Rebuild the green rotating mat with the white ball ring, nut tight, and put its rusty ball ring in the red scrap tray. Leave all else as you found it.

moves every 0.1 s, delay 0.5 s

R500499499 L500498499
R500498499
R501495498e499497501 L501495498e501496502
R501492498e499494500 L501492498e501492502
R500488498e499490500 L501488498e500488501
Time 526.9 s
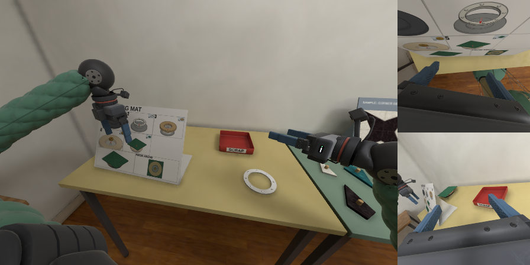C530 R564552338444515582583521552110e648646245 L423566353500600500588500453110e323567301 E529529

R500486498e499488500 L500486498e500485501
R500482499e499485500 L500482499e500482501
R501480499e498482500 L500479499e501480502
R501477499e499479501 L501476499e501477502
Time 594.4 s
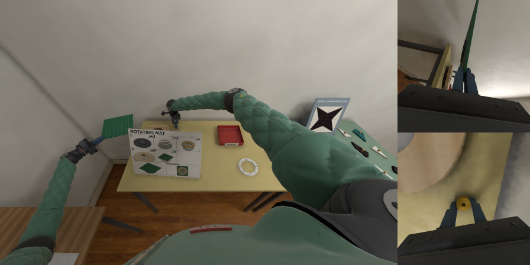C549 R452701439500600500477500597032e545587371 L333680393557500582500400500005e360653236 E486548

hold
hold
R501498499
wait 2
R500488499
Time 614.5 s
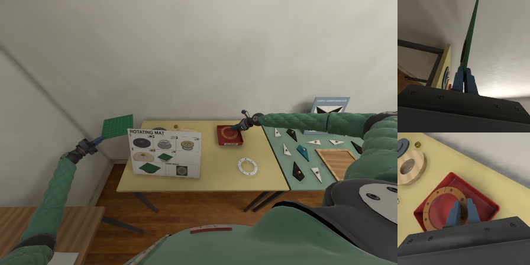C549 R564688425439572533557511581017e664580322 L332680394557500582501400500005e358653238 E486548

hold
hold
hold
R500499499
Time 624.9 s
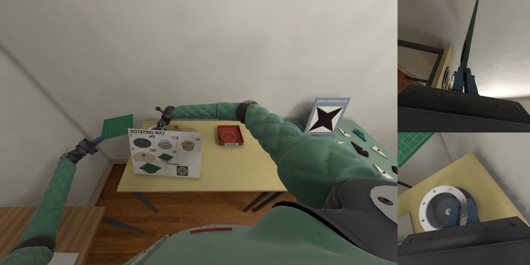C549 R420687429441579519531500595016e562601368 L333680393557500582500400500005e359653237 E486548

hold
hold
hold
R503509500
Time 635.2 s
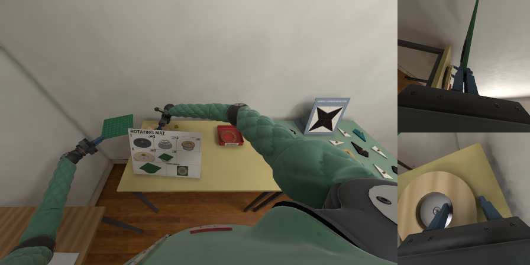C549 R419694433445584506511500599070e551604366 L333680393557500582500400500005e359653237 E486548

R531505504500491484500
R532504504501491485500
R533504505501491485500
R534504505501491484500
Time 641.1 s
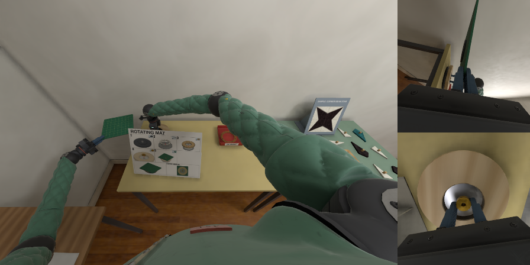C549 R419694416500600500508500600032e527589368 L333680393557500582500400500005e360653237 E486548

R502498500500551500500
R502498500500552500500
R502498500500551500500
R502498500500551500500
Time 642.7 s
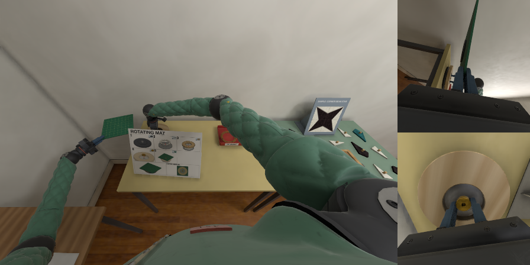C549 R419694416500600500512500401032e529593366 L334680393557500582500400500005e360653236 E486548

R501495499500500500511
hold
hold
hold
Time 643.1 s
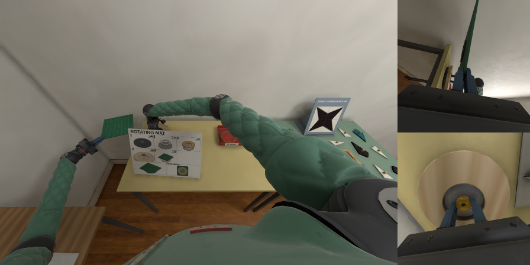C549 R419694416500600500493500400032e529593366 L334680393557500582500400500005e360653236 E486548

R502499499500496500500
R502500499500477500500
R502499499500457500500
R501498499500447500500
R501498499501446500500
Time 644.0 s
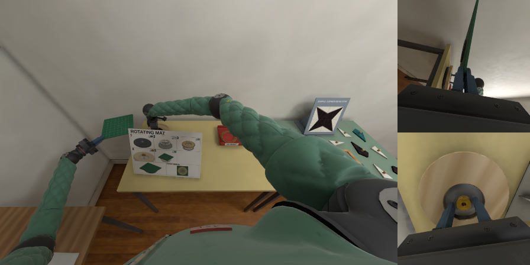C549 R419693416500600500536500407043e528592367 L333680393557500582500400500005e360653237 E486548

R501498499500445500500
R501498499500446500500
R501498499500444500500
R501498499500446500500
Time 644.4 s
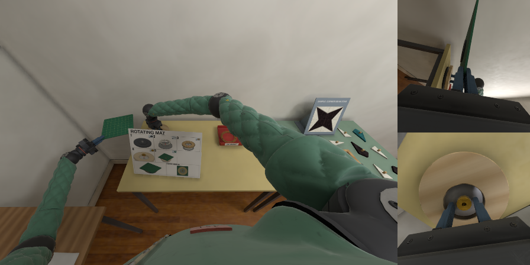C549 R419693416500600500593500462043e528591367 L333680393557500582500400500005e360653237 E486548

R502498499500445501500
R502498498500446501500
R502499499500446500500
R501499499500444500500
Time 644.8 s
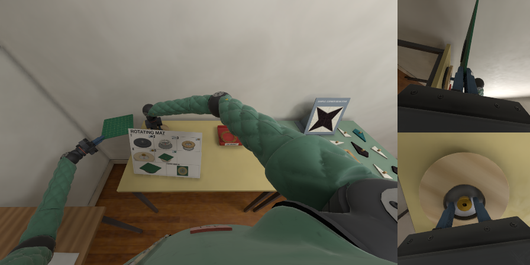C549 R419693416500600500591500542043e527590367 L333680393557500582500400500005e360653237 E486548

R501498499500446500500
R501498499500445500500
R501498499500445500500
R501498499500445500500
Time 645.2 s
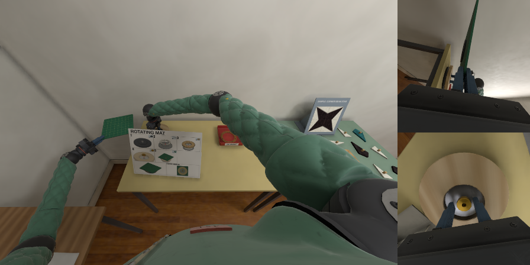C549 R419693416500600500530500595043e528589368 L333680393557500582500400500005e360653237 E486548

R501498499500446500500
R501498499500445500500
R501498499500446500500
R501498499500445500500
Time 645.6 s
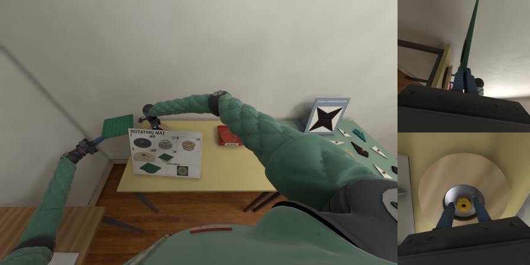C549 R419694416500600500442500581043e527588368 L333680393557500582500400500005e360653237 E486548

R501498499500445500500
R501498499500445500500
R502498499500446500500
R502498499500449500500
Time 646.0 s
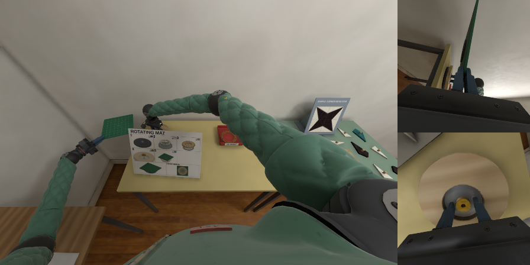C549 R419694416500600500401500513043e527588368 L333680393557500582500400500005e360653237 E486548

R502498499500469500500
R501498499500488500500
hold
R501498499500500500460
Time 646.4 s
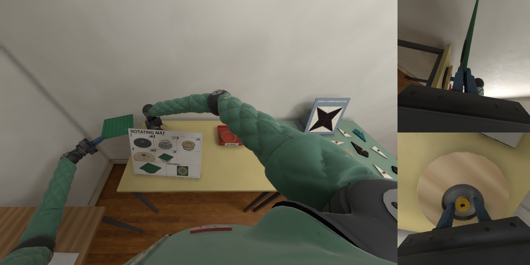C549 R419694416500600500423500436043e526587368 L333680393557500582500400500005e360653237 E486548

R501498499500500501460
R501498499500500501463
hold
R501498498500500500500
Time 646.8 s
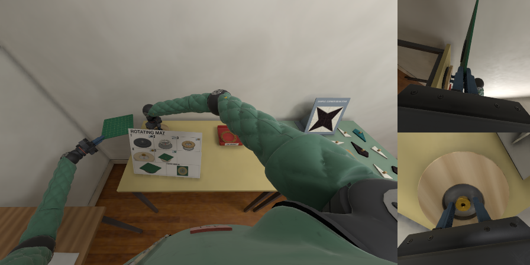C549 R419694416500600500444500417043e526587368 L333680393557500582500400500005e360653237 E486548

hold
hold
R501498498500523500500
R501498498500546500500e488505494
R501498498500555500500
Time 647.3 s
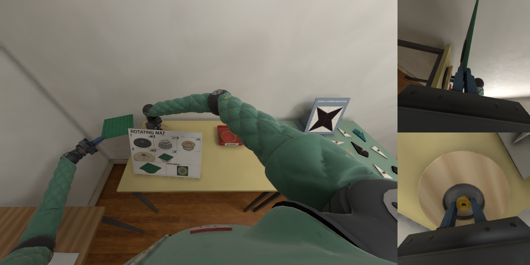C549 R419694416500600500444500417032e526587368 L333680393557500582500400500005e360653237 E486548

R501498498500555500500
R501498498500555500500
R500498498500555500500
R500498498500555500500
R500498498500556500500
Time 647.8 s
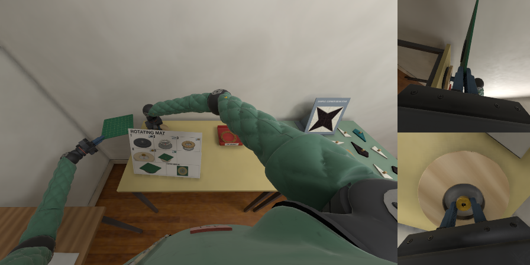C549 R419694416500600500415500448032e526587368 L333680393557500582500400500005e360653237 E486548

R500498498500555500500
R500498498500556500500
R499498498500555500500
R499498499500555500500
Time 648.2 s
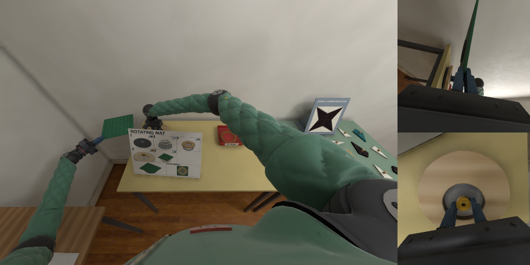C549 R419694416500600500407500537032e526588368 L333680393557500582500400500005e360653237 E486548

R500498499500555500500
R501498499500555501500
R501498499501555501500e488505496
R501498499501556500500
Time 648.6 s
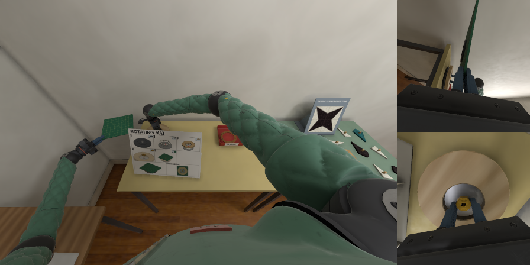C549 R419694416500600500455500589032e527588368 L333680393557500582500400500005e360653237 E486548

R501498499500555500500
R501498500500556500500
R501498500501556500500
R501498500501555500500
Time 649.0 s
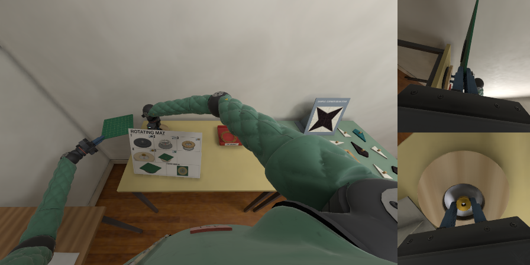C549 R419694416500600500534500594032e527590368 L333680393557500582500400500005e360653237 E486548

R502498500500555500500
R502498500500554500500
R502498500501555500500
R502498500500556500500
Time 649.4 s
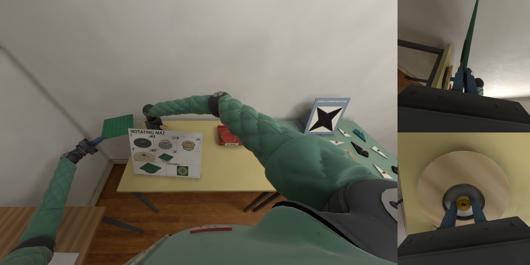C549 R419694416500600500592500538032e527590367 L333680393557500582500400500005e360653237 E486548

R503498500500556500500
R503498500500555500500
R503498500500554500500
R503498499500551500511
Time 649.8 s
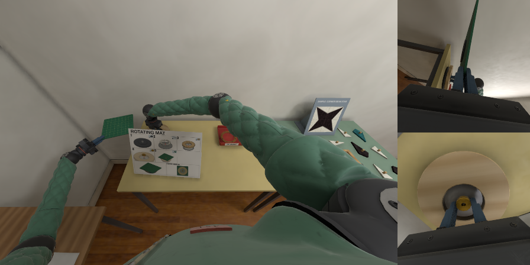C549 R419694416500600500591500460032e528591367 L333680393557500582500400500005e360653237 E486548

R503498499500532500500
R503498499500512500500
hold
hold
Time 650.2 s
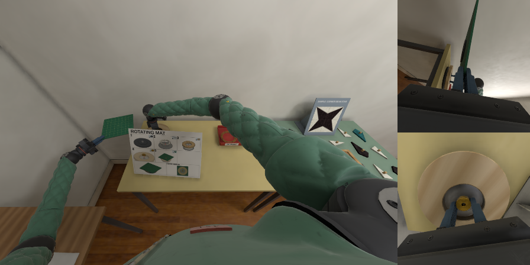C549 R419694416500600500532500405032e528593367 L334680393557500582500400500005e360653237 E486548

hold
R501498499500477500500
R501498499500454500500
R501498499500445500500
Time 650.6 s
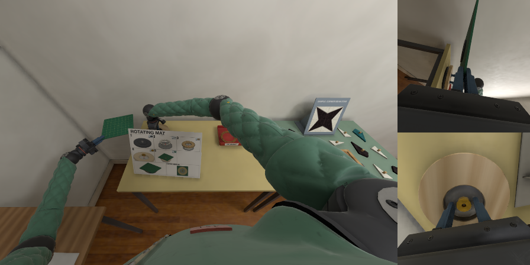C549 R419694416500600500493500400043e529594367 L333680393557500582500400500005e360653237 E486548

R501498499500445500500
R501498499501444500500
R501498499501444500500e487499496
R501498499500445500500
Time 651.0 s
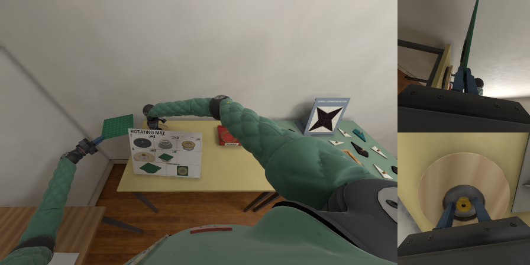C549 R419694416500600500515500401043e529594366 L333680393557500582500400500005e360653237 E486548

R501497499500445500500
R501498499500445500500
R501498499500445500500
R501498499500445500500
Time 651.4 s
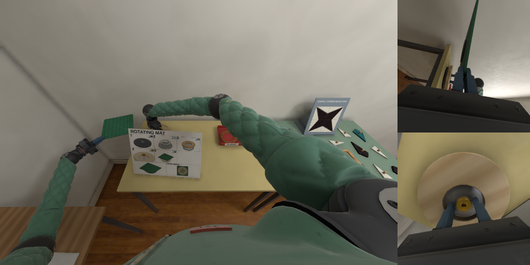C549 R419694416500600500583500444043e528592367 L333680393557500582500400500005e360653237 E486548

R502498499500445500500
R502498499500444500500
R501498499500445500500
R501498499500444500500
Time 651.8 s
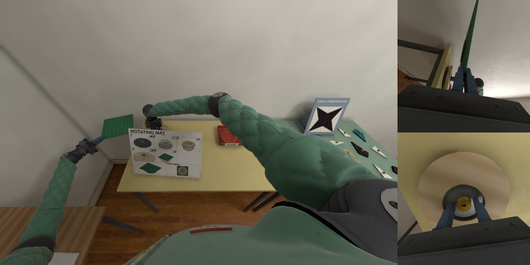C549 R419694416500600500597500523043e527590367 L333680393557500582500400500005e360653237 E486548

R501498499500444500500
R501498499500446500500
R501498498500445500500
R501498499500446500500
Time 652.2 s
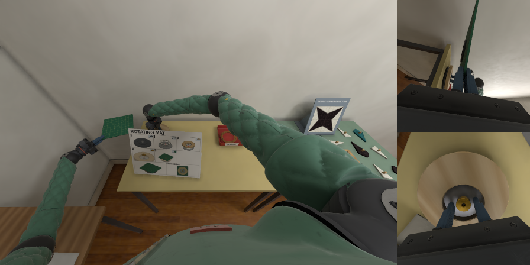C549 R419694416500600500550500587043e527589367 L333680393557500582500400500005e360653237 E486548

R501498499500446500500
R501498499500445500500
R502498499500445500500
R502497499500446500500
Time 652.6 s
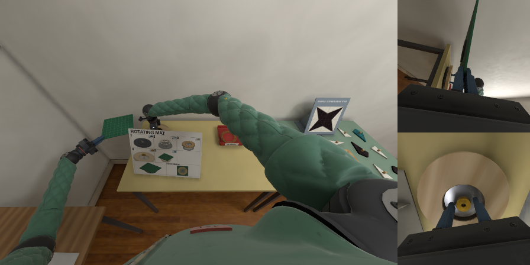C549 R419694416500600500469500595043e526589368 L333680393557500582500400500005e360653237 E486548

R501498499500446500500
R501498499500446500500
R501498499500445500500
R502498500500445500500
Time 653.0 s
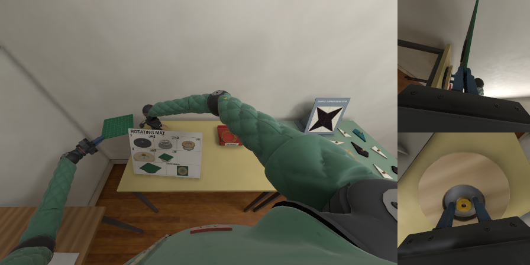C549 R419694416500600500405500532043e526588368 L333680393557500582500400500005e360653237 E486548

R501498499500450500500
R501498499500468500500
R501498499500487500500
hold
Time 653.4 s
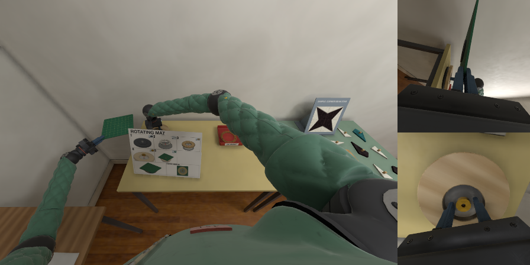C549 R419694416500600500407500462043e526588368 L333680393557500582500400500005e360653237 E486548

R502498499500501500460
R502498499500501500460
R501498499500500500460
R501498499500500500490
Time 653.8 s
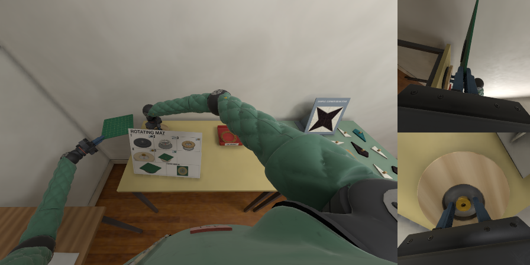C549 R419694416500600500444500417043e526587368 L333680393557500582500400500005e360653237 E486548

R501498499500504500490
R501498499500523500490
R501498499500543500500
R501498499500553500500
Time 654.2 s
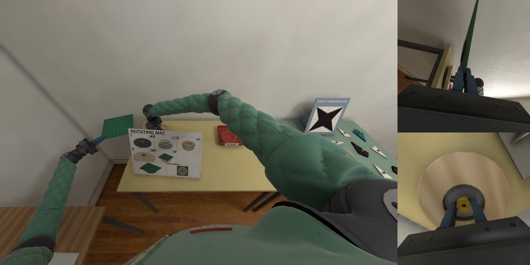C549 R419694416500600500444500417033e526587368 L333680393557500582500400500005e360653237 E486548

R501498499500554500500e488505494
R501498499500555500500
R501498499500555500500
R501498499500555500500
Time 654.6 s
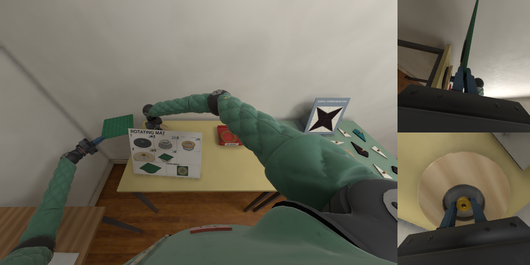C549 R419694416500600500426500432033e526588368 L333680393557500582500400500005e360653237 E486548

R501498499500555500500
R501498499500555500500
R501498499500554500500
R501498499500554500500
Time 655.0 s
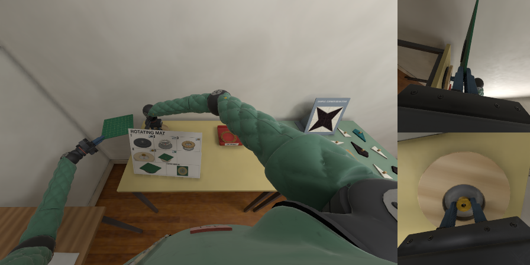C549 R419694416500600500400500507033e526588368 L333680393557500582500400500005e360653237 E486548

R501498499500555500500
R501498499500555500500
R501498499500555500500
R501498499500556500500
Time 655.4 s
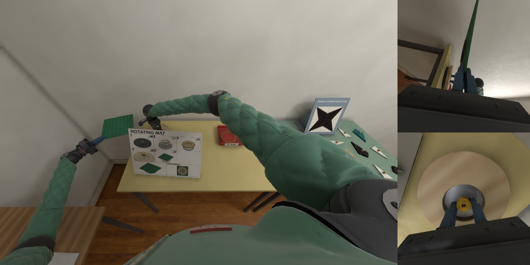C549 R419694416500600500437500578033e526588368 L333680393557500582500400500005e360653237 E486548

R501498499500555500500
R501498499500554500500
R501498499500555500500e488505494
R501498499500555500500
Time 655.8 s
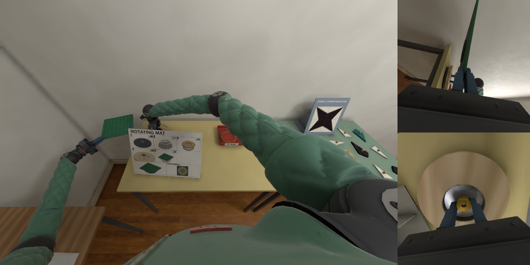C549 R419694416500600500514500599033e527589367 L333680393557500582500400500005e360653237 E486548

R501498499500554500500
R501498499500556500500
R501498499500554500500
R501498499500555500500
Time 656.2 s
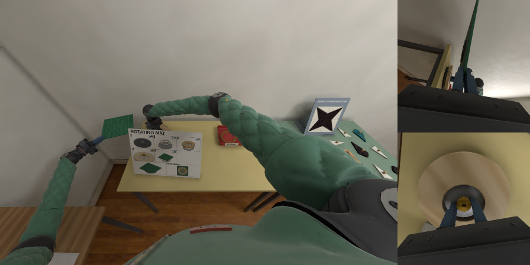C549 R419694416500600500582500557033e527590367 L333680393557500582500400500005e360653237 E486548

R501498499500554500500
R501498499500555500500
R501498499500556500500
R501498499500555500500
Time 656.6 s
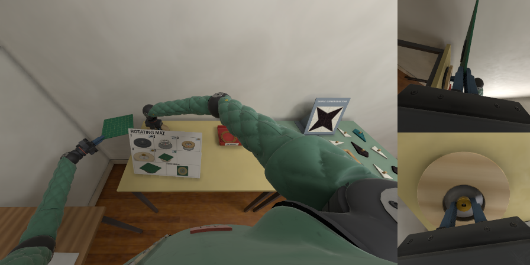C549 R419694416500600500595500469033e527591367 L333680393557500582500400500005e360653237 E486548

R501498499500550500510
R501498499500531500500
R501498499500512500500
hold
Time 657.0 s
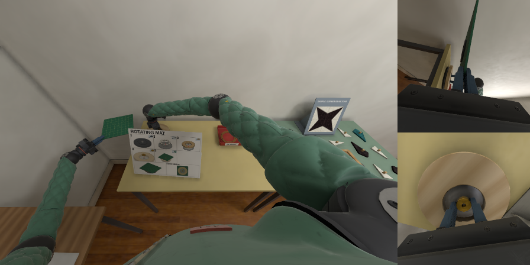C549 R419694416500600500551500414033e527592367 L333680393557500582500400500005e360653237 E486548

hold
hold
hold
hold
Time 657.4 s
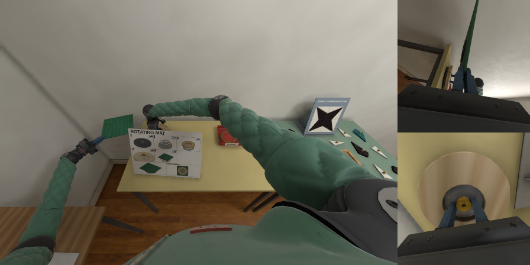C549 R419694416500600500494500400043e528593366 L333680393557500582500400500005e360653237 E486548

R502498499
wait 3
R502498499501477500500
R502498499501454500500
R501498499500445500500
R501498499500445500500
R501498499500444500500
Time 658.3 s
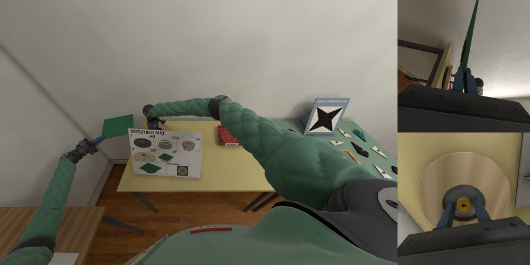C549 R419694416500600500494500400043e528594366 L333680393557500582500400500005e360653237 E486548

R501498499500446500500
R501497499500446500500
R501497499500446500500
R501498499500445500500
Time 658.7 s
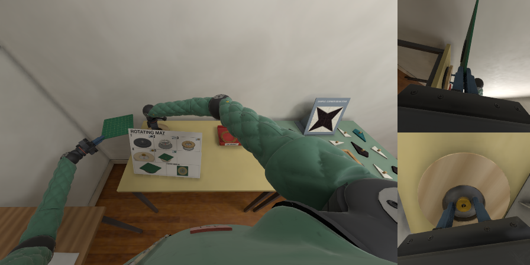C549 R419694416500600500555500416043e528592367 L333680393557500582500400500005e360653237 E486548

R501498499500445500500
R502498499500445500500
R502498499500445500500
R501498499500446500500
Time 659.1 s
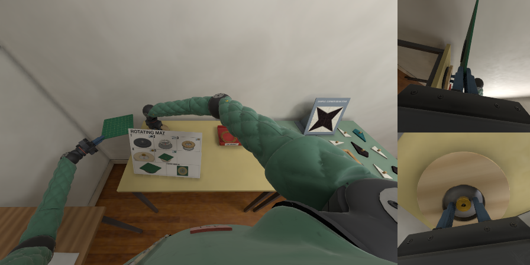C549 R419694416500600500596500473043e527591367 L333680393557500582500400500005e360653237 E486548

R501498499500445500500
R501498499500444500500
R502498499500446500500
R501498499500445500500
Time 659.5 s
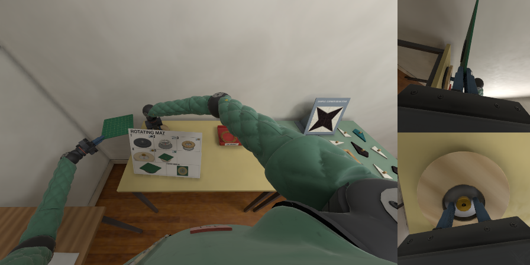C549 R419694416500600500585500553043e527590367 L333680393557500582500400500005e360653237 E486548

R501498499500445500500
R501498499500445500500
R502498499500444500500
R501498499499446500500
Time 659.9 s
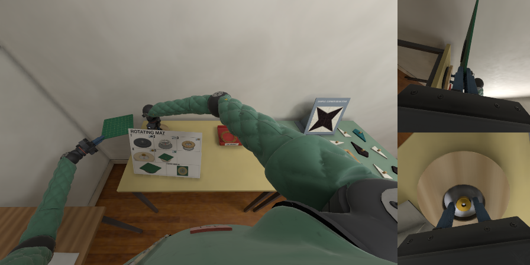C549 R419694416500600500520500598043e527590367 L333680393557500582500400500005e360653237 E486548

R501498499499446500500
R501498499500446500500
R502498499500444500500
R501498499500445500500
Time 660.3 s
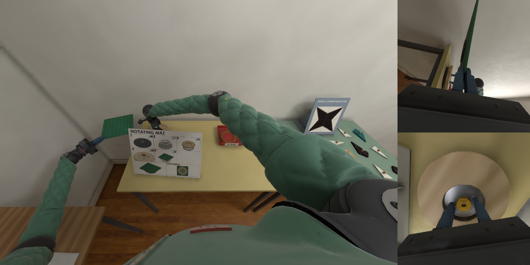C549 R419694416500600501441500581043e527589368 L333680393557500582500400500005e360653237 E486548

R501498499500444500500
R501497499500446500500e486502495
R502498499500450500500
R501498499500469500500
